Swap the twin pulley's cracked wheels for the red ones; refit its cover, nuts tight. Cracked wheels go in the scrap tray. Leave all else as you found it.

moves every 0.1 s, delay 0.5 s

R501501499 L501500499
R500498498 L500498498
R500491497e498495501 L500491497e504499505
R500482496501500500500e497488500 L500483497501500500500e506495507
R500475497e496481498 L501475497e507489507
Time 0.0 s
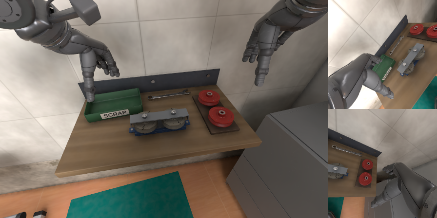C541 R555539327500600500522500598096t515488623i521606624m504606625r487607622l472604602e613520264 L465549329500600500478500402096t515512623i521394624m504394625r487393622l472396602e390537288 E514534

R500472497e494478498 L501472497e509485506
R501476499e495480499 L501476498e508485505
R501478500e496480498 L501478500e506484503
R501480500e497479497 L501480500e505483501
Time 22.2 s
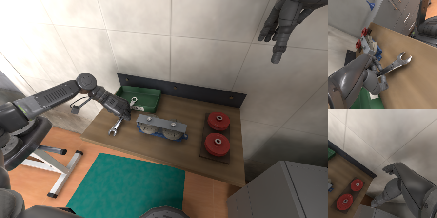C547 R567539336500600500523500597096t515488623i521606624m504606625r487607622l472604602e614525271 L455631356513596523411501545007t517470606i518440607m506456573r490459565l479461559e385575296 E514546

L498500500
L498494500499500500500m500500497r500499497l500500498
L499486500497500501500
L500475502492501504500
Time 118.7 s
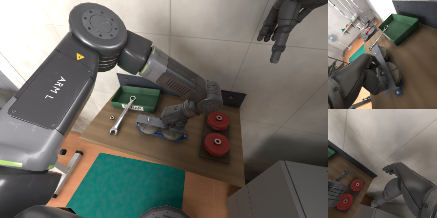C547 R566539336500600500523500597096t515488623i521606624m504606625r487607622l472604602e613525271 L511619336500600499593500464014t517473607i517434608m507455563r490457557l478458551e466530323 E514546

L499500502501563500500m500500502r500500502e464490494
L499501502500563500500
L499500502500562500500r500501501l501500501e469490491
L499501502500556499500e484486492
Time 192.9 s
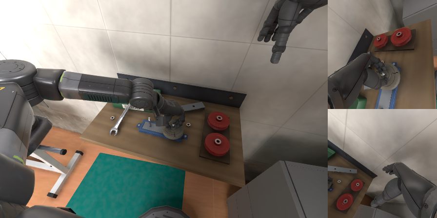C547 R567539336500600500523500597096t515488623i521606624m504606625r487607622l472604602e614524271 L512619337500600500409500459020t515472624i523437625m506437625r490460564l479461558e410555320 E514546

L498497500r500499497l500500498
L498489500
L499480500r500499497l500499498
L499475499
L498472499
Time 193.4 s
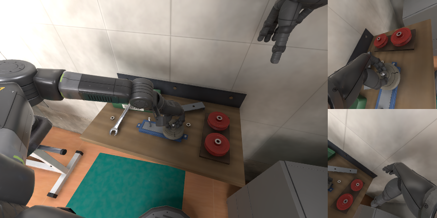C547 R567539336500600500523500597096t515488623i521606624m504606625r487607622l472604602e614524271 L512619337500600500409500459019t515471624i523437625m507437625r490460560l479460555e410555320 E514546

L498472500r500499499l500499499
L496473504
L492477510500498500500
L484482523500495500500e504487502
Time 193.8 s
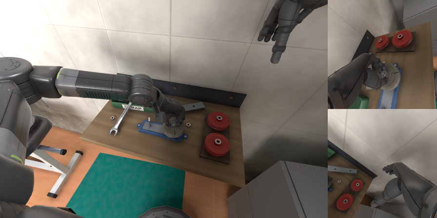C547 R567539336500600500523500597096t515488623i521606624m504606625r487607622l472604602e614524271 L512614337500600500409500459019t515471624i523437625m507437625r490459557l478460552e409553319 E514546

L475491538500492500500e501492500
L468498548499491500500e498497499
L466501551500490500500e502500501
L466501551500490500500e503501502
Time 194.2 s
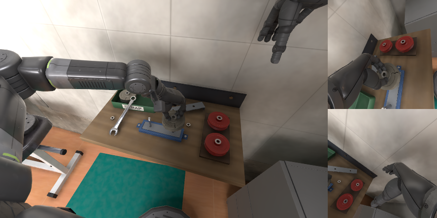C547 R567539336500600500523500597096t515488623i521606624m504606625r487607622l472604602e614524271 L512603338500600500409500459019t515471624i523437625m507437625r490458556l478459551e408548319 E514546

L467501550500490500500e506501504
L467500550500490500500e508500505
L467500551501490500500e511500507
L470504546501491500500e514500509
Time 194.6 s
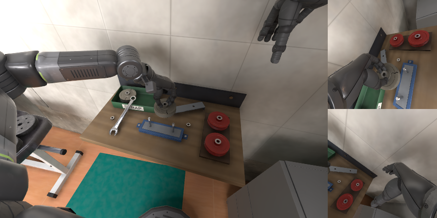C547 R567539336500600500523500597096t515488623i521606624m504606625r487607622l472604602e614524271 L502600352500600499414499450019t515471624i523437625m507437625r490458556l478458551e404546316 E514546

L475512537501492500500e514502509
L483518525500494500500
L492521511
L497517502
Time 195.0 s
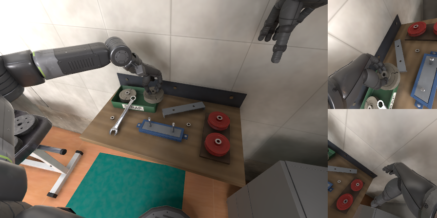C547 R567538336500600500523500597096t515488623i521606624m504606625r487607622l472604602e614524271 L489600372500600499421499438019t515471624i523437625m507437625r490458556l478458551e402548314 E514546

L499509499
hold
hold
hold
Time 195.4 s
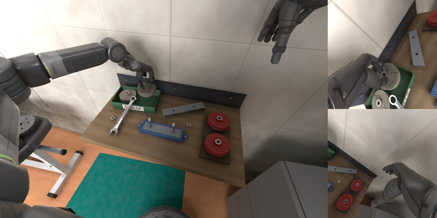C547 R567539336500600500523500597096t515488623i521606624m504606625r487607622l472604602e614524270 L481605385500600499428499431019t515471624i523437625m507437625r490458556l478458551e403551316 E514546

hold
L499509500
L498519500501500500500
L498529499
L498530499
L499526499
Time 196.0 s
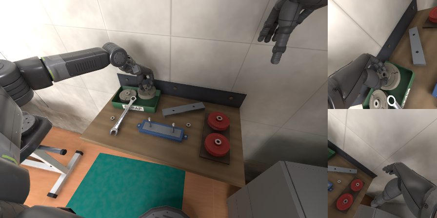C547 R567539336500600500523500597096t515488623i521606624m504606625r487607622l472604602e614524271 L481608386500600499428500431019t515471624i523437625m507437625r490458556l478458551e404553316 E514546

L499518500
L499509500
Lt500489497i500505499m499506497r500499499
hold
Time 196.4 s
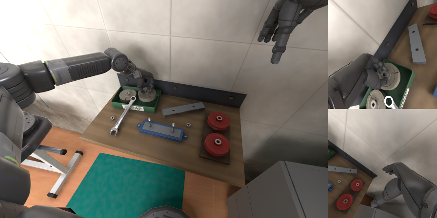C547 R567539336500600500523500597096t515488623i521606624m504606625r487607622l472604602e614524271 L481615386500600500428500431019t515471624i523437625m507437625r490458556l478458551e404555316 E514546

hold
L498501500t500492498i500503499m500505498
Lt500497500i500501500m500502500
Lt500501500i500499500m500499500
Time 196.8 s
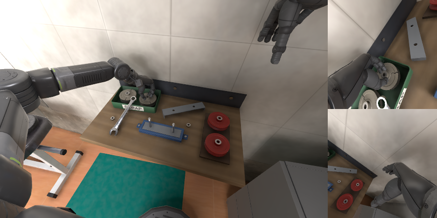C547 R567539336500600500523500597096t515488623i521606624m504606625r487607622l472604602e614524270 L481622385500600500428500431019t515471624i523437625m507437625r490458556l478458551e405559316 E514546

Lt500501500i500498500m500499500
Lt500502500i500498500m500498500
Lt500502500i500497500m500498500
Lt500506500i500494500m500493500r500501502l500501501
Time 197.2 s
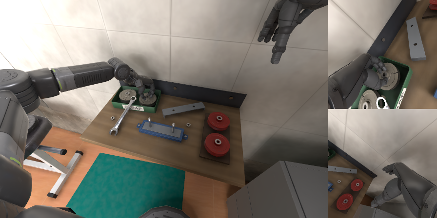C547 R567539336500600500523500597096t515488623i521606624m504606625r487607622l472604602e614524271 L481622385500600500428500431019t515472624i524437625m506437625r490457556l478458551e405559317 E514546

Lt500507500i499494500m500493500r500501504l500500503
Lt500507500l500501503
Lt500505500r500501506l501501506
Lt500502500i500499500
Lt500499500r500500504l500500503
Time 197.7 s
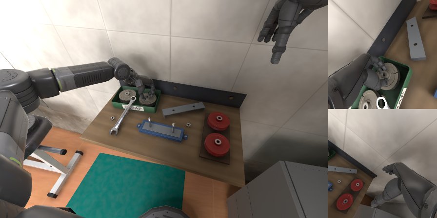C547 R567539336500600500523500597096t515488623i521606624m504606625r487607622l472604602e614524271 L481622385500600500428500431025t515474624i524434625m506435625r490457556l478458551e405559317 E514546

Lt500497500r500500502l500500502
Lr500500502
L499500500t500497500
L499494500l501501501e508491505
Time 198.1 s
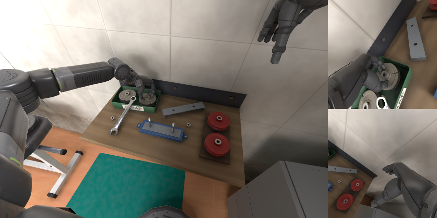C547 R567539336500600500523500597096t515488623i521606624m504606625r487607622l472604602e614524271 L481622385500600500428500431038t515481624i523429625m506428625r490459561l478460556e405559317 E514546

L499485500r500501501e506487504
L500473500500501499500e506483504
L504468497
L519473491500503500500t500501500
L535486483500505500500
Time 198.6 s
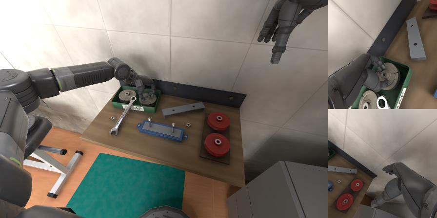C547 R567539336500600500523500597096t515488623i521606624m504606625r487607622l472604602e614524271 L481622385500600500428500431035t515478624i523428625m506428625r490459565l478460559e405559317 E514546

L546495478500506500500
L550498476500506500500e533492516
L551500475500506500500e538492517
L550501475500507500500e540494516
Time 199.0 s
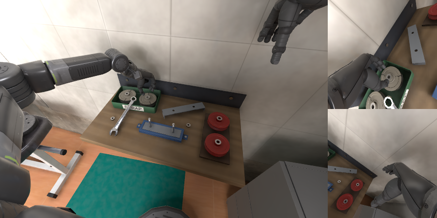C547 R567539336500600500523500597096t515488623i521606624m504606625r487607622l472604602e614525271 L482612385501600500427501431035t515478624i523428625m506428625r490460566l479461560e404554316 E514546

L550499475500507499500e543493515
L550499475500507499500
L550500475500506500500
L550501475500506500500
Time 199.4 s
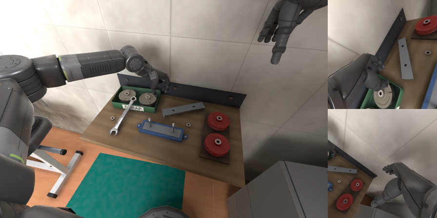C547 R567539336500600500523500597096t515488623i521606624m504606625r487607622l472604602e614524271 L501609377500600500422500437035t515479624i523428625m506428625r490460566l479461560e411552320 E514546

L550501475500506500500
L550500476500507499500e556496506
L550500475500507499500
L550499475500507500500
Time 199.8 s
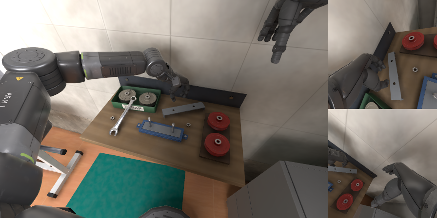C547 R567539336500600500523500597096t515488623i521606624m504606625r487607622l472604602e614524271 L521608367500600500417500445036t515479624i523428625m506428625r490460566l479461560e423550325 E514546

L548501475500506500500
L542502479500505500500
L526508486501503499500
L511512493
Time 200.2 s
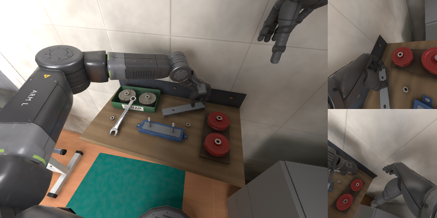C547 R567539336500600500523500597096t515488623i521606624m504606625r487607622l472604602e613524271 L542609358500600500412500452036t515479624i523428625m506428625r490460566l479461560e438550328 E514546

L500511498
hold
hold
hold
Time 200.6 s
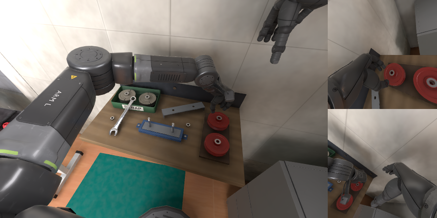C547 R567539336500600500523500597096t515488623i521606624m504606625r487607622l472604602e613524271 L560609349500600500409500459036t515479624i523428625m506428625r490460566l479461560e455551328 E514546

hold
hold
hold
hold
